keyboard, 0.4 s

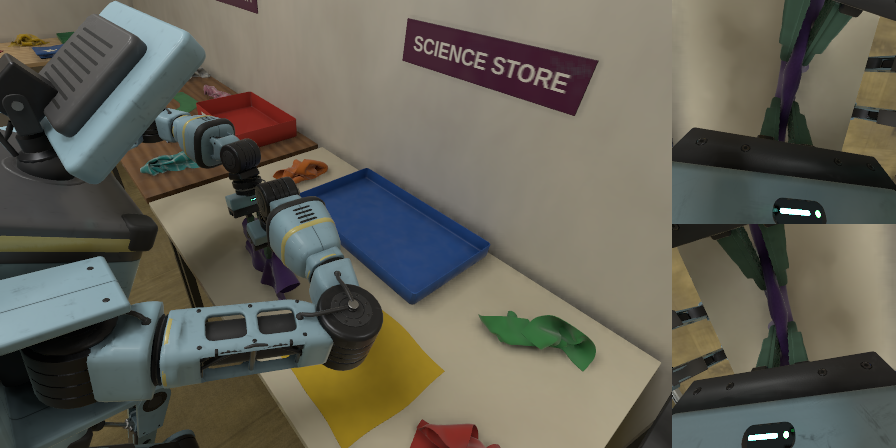R -140 617 675, -16 95 27, 84 -1 54, 12. L -177 618 733, 17 95 -26, -84 0 -54, 12. Base. Camera 714, 1 62 79, 100 -2 0

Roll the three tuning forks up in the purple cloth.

R> a1 f9 s1 k1 j1 x3 L> a1 f8 k1 j1 x4
